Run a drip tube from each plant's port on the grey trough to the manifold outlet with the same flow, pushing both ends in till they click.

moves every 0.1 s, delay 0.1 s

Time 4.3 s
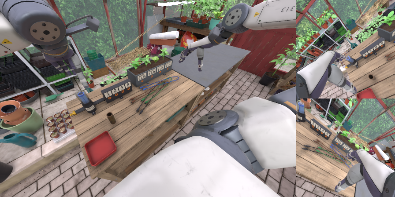C547 R556563370500600500437500577096t515488623i521606624m504606625r487607622l472604602e605497280 L437555329501600500564499423096t515512623i521394624m504394625r487393622l472396602e395520251

hold
Rm500498500
Ri498500500m500481499r500489501l500498501
Ri496500500m500456485r500458494l502476507
Ri495500500m502446462r502437467l506446496
Rm502461457r503452448l507440467
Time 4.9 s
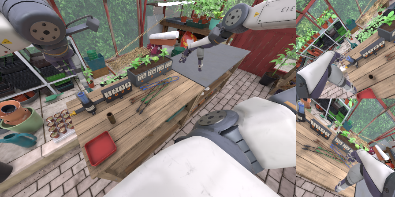C547 R556563370500600500437500577091t515488623i519605624m504582622r487588622l472596606e605497280 L437555329501600500564499423096t515512623i521394624m504394625r487393622l472396602e395520251

Ri498500500m502484471l505464455
Rr501497481l501491466
Rm500499494l500501485
Rt500501500i500499500m500500495r500500495
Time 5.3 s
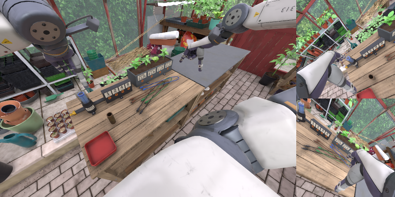C547 R556563370500600500437500577072t515488623i515605624m506543579r490540571l479538565e605497280 L437555329501600500564499423096t515512623i521394624m504394625r487393622l472396602e395520251

R500496500t500512501i500489501r500501496
R500491500t500515501i500487501
R500490500t500513498i500485494
R500494500t500511492i500486486
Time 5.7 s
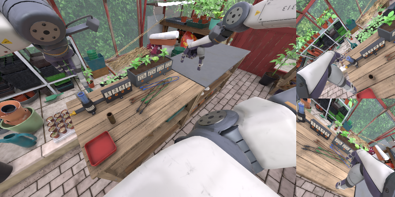C547 R556562370500600500437500577056t515498624i515595625m506543574r490540566l479539560e605496280 L437555329501600500564499423096t515512623i521394624m504394625r487393622l472396602e395520251

Rt501512484i501488484
R500500500t501510486i501490490
Rt500511490i501490496
Rt501511496i501490499
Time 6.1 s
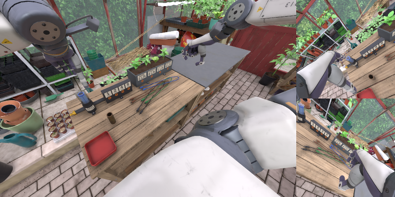C547 R556560370500600500437500577031t517514610i516577609m506543574r490540566l479539560e605496279 L437555329501600500564499423096t515512623i521394624m504394625r487393622l472396602e395520251

R500497500t501511499i501489500 L500497500
R500490500t501509500i501495500e500491500 L500490500e500491500
R500481500i500496500e500482500 L500481500e500482500
R500474500t500504500i500498500e500476500 L500474500e500475500
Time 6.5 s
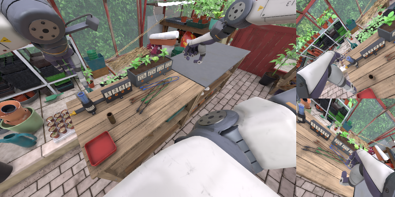C547 R556560370500600500437500577012t517527607i518565608m506543574r490540566l479539560e605496279 L437554329501600500564499423096t515512623i521394624m504394625r487393622l472396602e395520251

R500473500t500501498i502491497m500500499r500500499l500501498e500476499 L500473499e501474500
R500474500t500499500i500499500m500500501r499500500l500501499e500477500 L500474500e501475500
R500476500t501504498i501495498m500500499r500500499e500477500 L500476500e500476500
R500481500t500501501i499503501m500500501r500500501e500477501 L500481500e499479500
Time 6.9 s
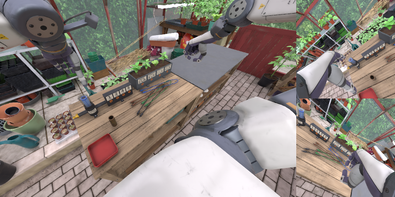C547 R556559370500600500437500577006t517531606i519559607m506543574r490540566l478539559e605496279 L437553329501600500564500423096t515512623i521394624m504394625r487393622l472396602e395519251

R500489500e501482502 L500489500e498485500
hold
Rt500499500
hold
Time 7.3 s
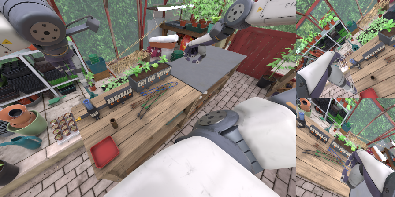C547 R556561370500600500437500577006t518532607i518562608m506543574r490540566l478539559e605497280 L437555329501600500564499423096t515512623i521394624m504394625r487393622l472396602e394521251

hold
hold
B500498502
B500488514
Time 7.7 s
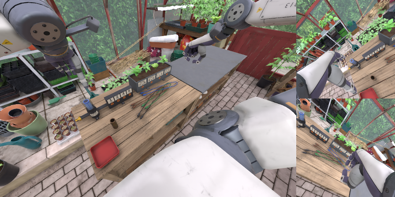C547 R556561370500600500437500577007t518531606i518562608m506543575r490540567l478539559e605496279 L437555329501600500564499423096t515512623i521394624m504394625r487393622l472396602e394520251

B500472532
B499457548
B498451555
B497452553
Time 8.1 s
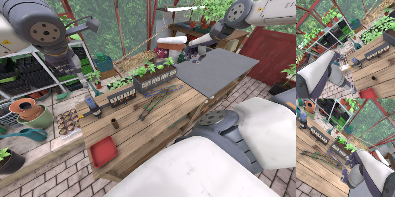C547 R556561370500600500437500577007t518531606i518562608m506543575r490540567l478539559e605496279 L437555329501600500564499423096t515512623i521394624m504394625r487393622l472396602e395521251

B496463541
B497481522
hold
hold
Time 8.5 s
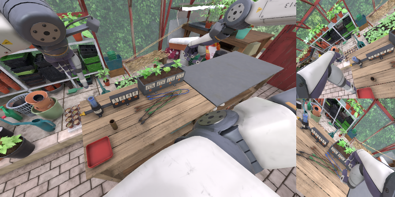C548 R555561370500600499437500577007t518531606i518562608m506543575r490540567l478539559e604496278 L436555329500600500564500423096t515512623i521394624m504394625r487393622l472396602e393520250

hold
hold
hold
hold
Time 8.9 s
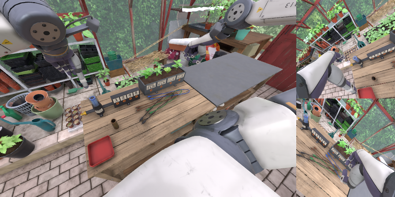C547 R556561370500600500437500577007t518531606i518562608m506543575r490540567l478539559e605496279 L437555329501600500564499423096t515512623i521394624m504394625r487393622l472396602e394520251

hold
hold
hold
hold
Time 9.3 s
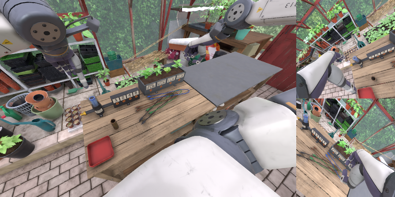C547 R556560370500600500437500577007t518531606i518562608m506543575r490540567l478539559e606496280 L437555329501600500564499423096t515512623i521394624m504394625r487393622l472396602e395520251

hold
R499501501
R494502501500498501500
R485505503501494502500e500502511
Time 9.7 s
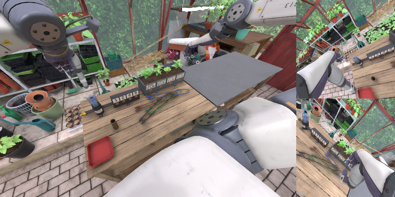C547 R555561370500600500437500577007t518531606i518562608m506543575r490540567l478539559e605496279 L437555329501600500564499423096t515512623i521394624m504394625r487393622l472396602e394520251

R476509506501491504500e500504518
R468514509502488505500e499505526
R460518510503485507500e499510533
R452520510504483509500e499514538
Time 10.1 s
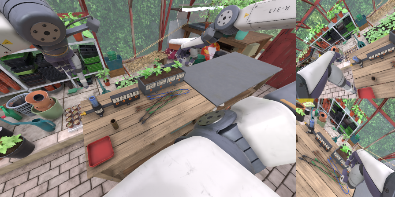C547 R545565373495600502427495568007t518531606i518562608m506543575r490540567l478539559e605498286 L437555329501600500564500423096t515512623i521394624m504394625r487393622l472396602e394521251

R446523510504483512500e498519543
R442525509505484514500e498524546
R439527509506485516500e497531548
R439526508507489518500e497538547
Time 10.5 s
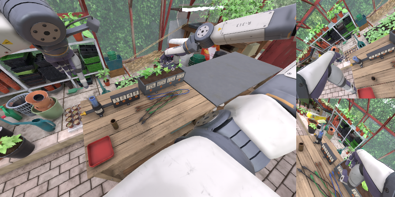C547 R523574376478598504416479549007t518531606i518562608m506543575r490540567l478539559e604504302 L437555329500600500564500423096t515512623i521394624m504394625r487393622l472396602e395521251

R440524510507494520500e497545545
R444520511507499521500e498550540
R452518515506505519500e500557534
R464518518504512516500e501559526
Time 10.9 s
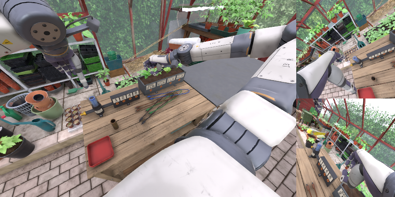C547 R500582380454588511421454540007t518531606i518562608m506543575r490540567l478539559e603520320 L437555329500600500564500423096t515512623i521394624m504394625r487393622l472396602e395520251

R476521520500516512500e502560519
R490527518496518507500e504558510
R501535515492519502500e505559504
R511541509489518498500e506558497
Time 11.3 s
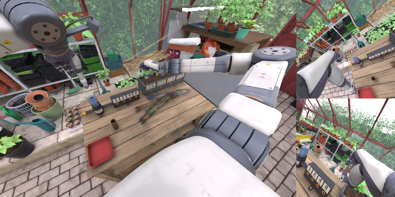C547 R492593389446582520440446559007t518531606i518562608m506543575r490540567l478539559e603547328 L437555329501600500564499423096t515512623i521394624m504394625r487393622l472396602e395520251

R518544502486515494500e508551490
R524546493484511492500e508547485
R526547484482507491500e509543481
R527543478482503492500e509537478
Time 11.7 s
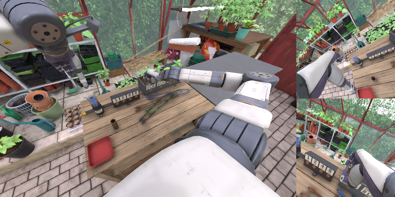C547 R499609388455589513447463576007t518531606i518562608m506543575r490540567l478539559e605562325 L437555329501600500564499423096t515512623i521394624m504394625r487393622l472396602e394520251

R526537473482500493500e509532476
R525532470483497494500e509526476
R523525470485496495500e508522477
R520519473487495497500e507517479
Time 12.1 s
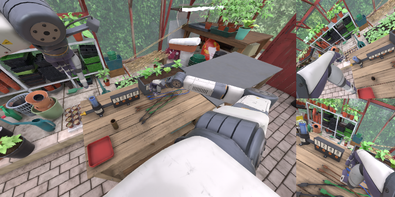C547 R510623376464593491444486582007t518531606i518562608m506543575r490540567l478539559e609575316 L437555329501600500564499423096t515512623i521394624m504394625r487393622l472396602e394520251

R516514477489495498500e506513482
R512510482492496499500
R509506487494497500500
R505503492
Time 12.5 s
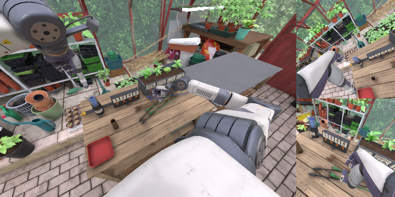C547 R516628367466591476440498580007t518531606i518562608m506543575r490540567l478539559e611581308 L437555329501600500564499423096t515512623i521394624m504394625r487393622l472396602e394520251

hold
hold
hold
R500515500500502500500
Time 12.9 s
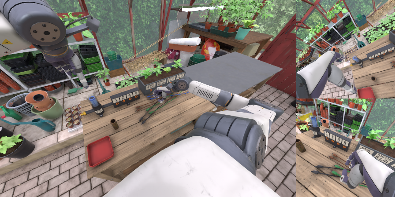C547 R517629365466591474439500579007t518531606i518562608m506543575r490540567l478539559e612582307 L437555329501600500564499423096t515512623i521394624m504394625r487393622l472396602e395520251

R500530499500505500500
R500541499499507500500
R499541499500508500500
R499537499500507500500
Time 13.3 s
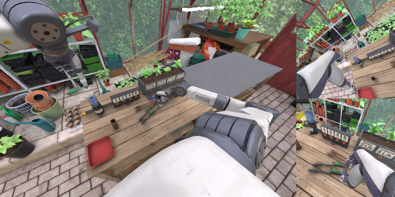C547 R516640365465590476444500583007t518531606i518562608m506543575r490540567l478539559e611585306 L437555329501600500564499423096t515512623i521394624m504394625r487393622l472396602e394520251

R500529499500506500500
R500517500
R500506500
R500501500
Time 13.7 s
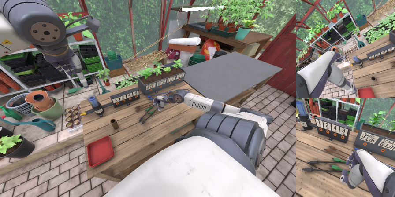C547 R516650365463590478450500586007t518531606i518562608m506543575r490540567l478539559e609591303 L437555329501600500564499423096t515512623i521394624m504394625r487393622l472396602e394520251

hold
hold
R496503498501506496500t500496500i500504500
R492507496502513492500
R488508495503517491500
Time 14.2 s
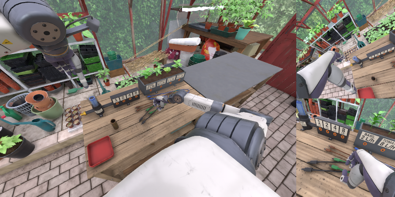C547 R515651365465592480454501589010t518529606i518564608m506543575r490540567l478539559e607596301 L437555329501600500564499423096t515512623i521394624m504394625r487393622l472396602e394520251

R487508495503518491500
R487507496503517491500
R488508496503517491500
R488508496503517490500
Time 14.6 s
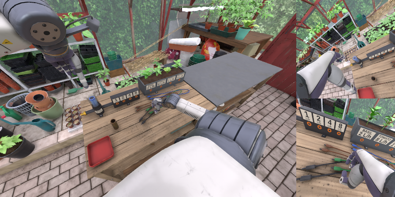C547 R511654363472595490473502596013t518528606i518566608m506543575r490540567l478539559e600607297 L437555329501600500564499423096t515512623i521394624m504394625r487393622l472396602e395520251

R488508495502517490500
R489509496502516491500
R491511497502514493500
R494514498502509495500
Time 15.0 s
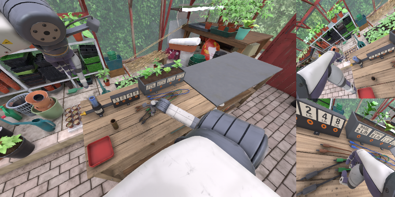C547 R507657362483598498496501600013t518528606i518566608m506543575r490540567l478539559e588619294 L437555329501600500564499423096t515512623i521394624m504394625r487393622l472396602e395520251

R497514499
R499510499
hold
hold
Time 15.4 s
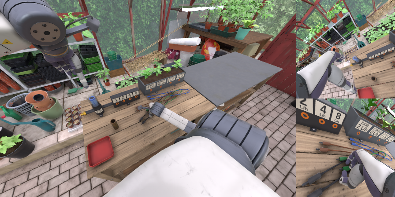C547 R506662361487599501504500600013t518528606i518566608m506543575r490540567l478539559e582623292 L437555329501600500564499423096t515512623i521394624m504394625r487393622l472396602e395520251

hold
hold
R501501500
hold
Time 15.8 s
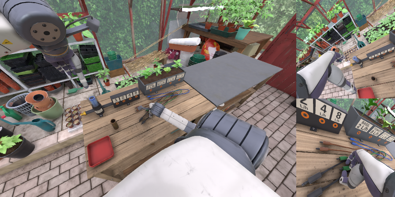C547 R506662361487599501504500600013t518528606i518566608m506543575r490540567l478539559e582623292 L437555329501600500564499423096t515512623i521394624m504394625r487393622l472396602e395520251

R500502500
hold
hold
hold
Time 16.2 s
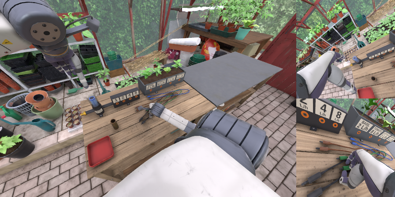C547 R506663361487599501504500600013t518528606i518566608m506543575r490540567l478539559e582623292 L437555329501600500564499423096t515512623i521394624m504394625r487393622l472396602e394520251

R500501501
R501501501500498500500
R504501503500492500500t500503500i500497499m500500499r500500499
R508502505499484500500t500501500i499500500m500501500
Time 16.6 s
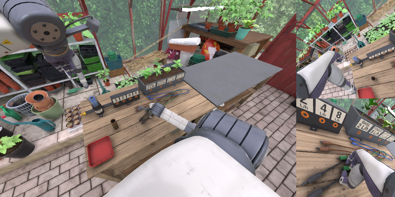C547 R506663362487599501503500600013t518527606i518566608m506543575r490540567l478539559e582623292 L437555329501600500564499423096t515512623i521394624m504394625r487393622l472396602e394520251

R511502506499480501500t499504499i500496499m500500499r500500499
R512502506499479502500t499502500i500498500m500500501
R509502504498481506500t499502500i500497499m500500499
R505503503496483510500t500506498i501494497m500500497r500500497l501500498
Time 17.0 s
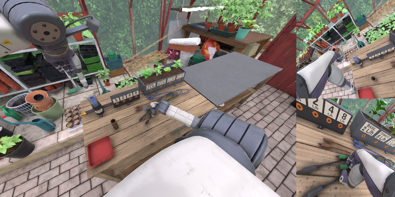C547 R509663363486599497480501598008t518530605i518563607m506543574r490540566l478539559e592615296 L437555329501600500564499423096t515512623i521394624m504394625r487393622l472396602e395520251

R502503501495485513500t500510496i502490495
R501503501494486514500t500509497i502492497m500500497r500500497l501500497
R500502501494486514500t499504499i500497500m500500497r500500497
R500502501494487513500t499499502i499503503m500500497l500500498e514463527
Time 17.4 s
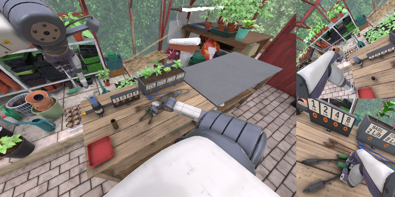C547 R510663363473595487460502592000t519536604i519556604m506543571r490540563l479540557e601604301 L437555329501600500564500423096t515512623i521394624m504394625r487393622l472396602e394520251

R501501502497491509500t499497502i499504503m500500497r500500497l500500498
Ri499502502m500501499r500502499l500501499
Rt498499501m500500502r500501502l500500501
Ri500499500m500500504r500500503l500500503
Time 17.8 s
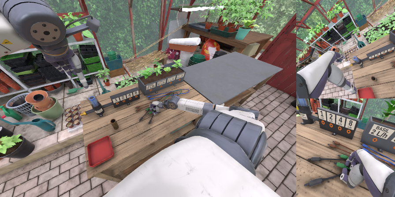C547 R509663363464591478448500586002t519535605i518559607m506544567r490541560l479540554e604594309 L437555329501600500564499423096t515512623i521394624m504394625r487393622l472396602e395520251

Rt499504499i501496498m500500503
Rt499507497i501492496m500500499r500501499l500500499
Rt500510496i502491496m500500497r500500497
Rm500500497r500500497l501501498
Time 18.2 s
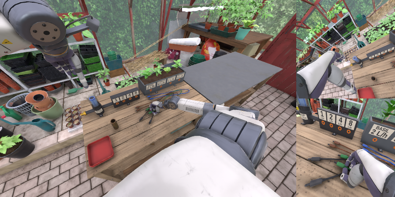C547 R509663363464591478448500586000t519537605i519556606m506543570r490541562l478540557e604594309 L437555329501600500564500423096t515512623i521394624m504394625r487393622l472396602e395520251

Ri501493497m500500497r499500497l501501498
Rt500509496m500500497l500501498
R500502501i501492496m500500497r500501498l500500498
Rm500501498r500501498l500501498
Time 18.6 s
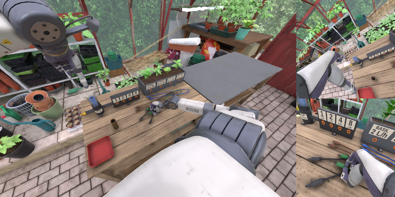C547 R509663363464591478448500586000t519538605i519555606m506543566r490541558l479541553e604594309 L437555329501600500564500423096t515512623i521394624m504394625r487393622l472396602e395520251

Rt500510495
R500497501m500501499r500501499
R501488501i502492496l500500499
R505477505500503500500r500501499
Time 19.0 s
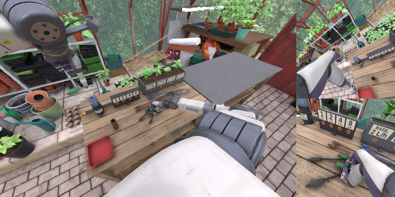C547 R510661363464591478448500586000t519539605i519555607m506545563r490542556l478542551e605593309 L437555329501600500564499423096t515512623i521394624m504394625r487393622l472396602e395520251

R512469512500509501500
R522469518500515500500
R532473523500518500500
R541481525500520500500
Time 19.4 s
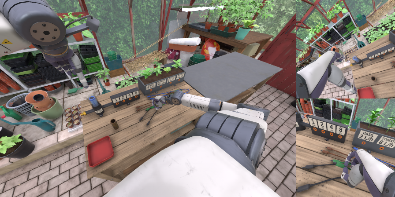C547 R517650370461591485464500593000t519539605i521555607m506545563r490543556l478542551e610588306 L437555329501600500564499423096t515512623i521394624m504394625r487393622l472396602e395520251

R548491525500521500500
R552498524500521500500
R554500524500521500500
R555501524500521500500
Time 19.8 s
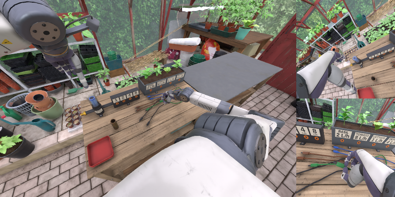C547 R534647379458591495488500599000t519539605i521555607m506545563r490543556l478542551e612589298 L437555329501600500564499423096t515512623i521394624m504394625r487393622l472396602e394520251

R554501524500521500500
R553501524500521500500
R553500524500521500500e499507490
R554500524500521499500
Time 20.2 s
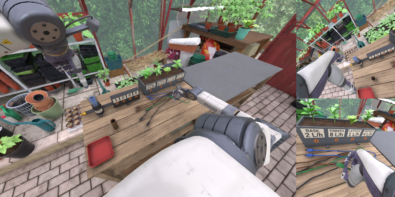C547 R555648388457590506516500599000t519539605i521555607m506545563r490543556l478542551e613593290 L437555329501600500564499423096t515512623i521394624m504394625r487393622l472396602e395520251

R554500524500521499500
R553500524500521500500
R553500524500521500500
R549501526500521499500e493506511
